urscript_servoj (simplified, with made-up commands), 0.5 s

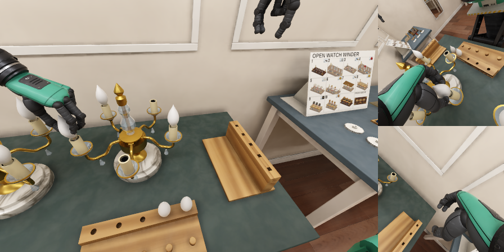R joints 137 62 -92 85 97 -86 13, 537 -329 464, 1 0 -100, 98 20 1, 44, tips 15 17 124, 24 76 125, 6 76 125, -10 40 66, -21 39 60. L joints 94 50 -71 78 122 -94 -74, 517 204 249, 0 -3 -100, 29 96 -3, 28, tips 15 -25 124, 23 -68 125, 6 -68 125, -10 -40 57, -21 -40 52. Torso joints 220. Base. Head -14 32. Camera 155 -22 518, 73 -21 -65, -24 -97 4
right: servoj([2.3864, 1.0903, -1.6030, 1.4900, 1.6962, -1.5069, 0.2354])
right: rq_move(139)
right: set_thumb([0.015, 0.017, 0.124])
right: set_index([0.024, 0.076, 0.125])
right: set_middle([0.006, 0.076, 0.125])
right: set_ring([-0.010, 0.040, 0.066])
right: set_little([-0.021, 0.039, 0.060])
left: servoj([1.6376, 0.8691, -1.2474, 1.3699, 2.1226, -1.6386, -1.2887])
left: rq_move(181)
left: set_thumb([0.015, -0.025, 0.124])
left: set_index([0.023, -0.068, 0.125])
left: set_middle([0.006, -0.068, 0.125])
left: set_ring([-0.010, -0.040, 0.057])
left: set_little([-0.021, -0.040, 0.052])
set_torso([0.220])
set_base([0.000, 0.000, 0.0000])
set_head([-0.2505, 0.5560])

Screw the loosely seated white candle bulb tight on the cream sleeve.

right: servoj([2.3890, 1.0896, -1.6015, 1.4877, 1.6976, -1.5098, 0.2345])
right: rq_move(137)
right: set_index([0.023, 0.077, 0.125])
left: servoj([1.6768, 0.7966, -1.2853, 1.2776, 2.1431, -1.7558, -1.4542])
left: rq_move(221)
left: set_thumb([0.014, -0.037, 0.121])
left: set_index([0.022, -0.061, 0.123])
left: set_middle([0.006, -0.061, 0.123])
left: set_ring([-0.010, -0.042, 0.056])
left: set_little([-0.021, -0.041, 0.051])
set_torso([0.219])
set_base([0.000, 0.000, -0.0002])
